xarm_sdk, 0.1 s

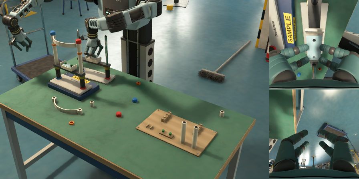R 433 -495 908, -37 -10 -92, 29 -96 -1, 29, tips 18 -23 131, 19 23 131, -19 23 131, -19 -22 131. L 239 -83 881, 0 0 -100, -99 -14 0, 22, tips 19 19 108, 19 -19 108, -19 -19 108, -19 19 108. Base. Camera 1589 1211 1787, -69 -50 -52, -59 81 0
right.set_servo_cartesian([433.5, -495.1, 908.0, -179.5, 22.7, 17.0])
right.set_gripper_position(224)
right.move_thumb(18.3, -23.1, 131.3)
right.move_index(18.6, 22.5, 130.8)
right.move_middle(-18.6, 22.7, 131.0)
right.move_ring(-18.6, -22.4, 130.7)
left.set_servo_cartesian([238.7, -82.8, 881.2, 179.9, 0.1, -82.1])
left.set_gripper_position(168)
left.move_thumb(18.6, 19.1, 108.2)
left.move_index(18.6, -19.2, 108.2)
left.move_middle(-18.6, -19.3, 108.3)
left.move_ring(-18.6, 19.1, 108.1)
base.move(0.0, 0.0, 0.0)

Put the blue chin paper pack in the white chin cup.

right.set_servo_cartesian([433.4, -495.2, 907.9, -179.5, 22.7, 17.0])
right.set_gripper_position(225)
right.move_index(18.6, 22.6, 130.8)
right.move_middle(-18.6, 23.0, 131.0)
right.move_ring(-18.6, -22.7, 130.8)
left.set_servo_cartesian([238.1, -82.4, 873.8, 179.7, 0.0, -82.1])
left.set_gripper_position(55)
left.move_thumb(18.6, 14.0, 105.2)
left.move_index(18.6, -9.4, 102.2)
left.move_middle(-18.6, -9.4, 102.3)
left.move_ring(-18.6, 10.1, 103.1)
base.move(-0.2, 0.0, 0.0)
